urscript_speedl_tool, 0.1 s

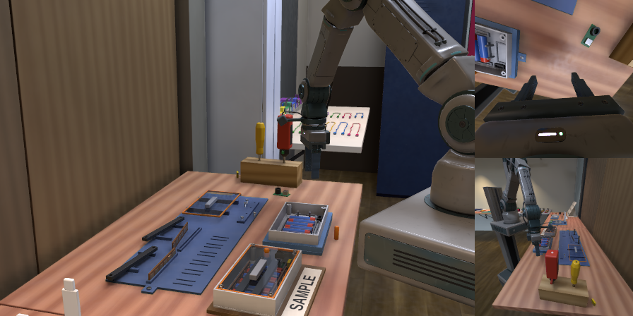R 208 374 1372, 0 100 0, -9 0 100, 70. Base. Camera 470, 0 24 97, 100 0 0

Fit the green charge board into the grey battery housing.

speedl(in_tool([0.049, 0.043, 0.022, 0.01, 0.00, 1.23]), a=5)
rq_move(93)
set_base([0.000, 0.000, 0.00])
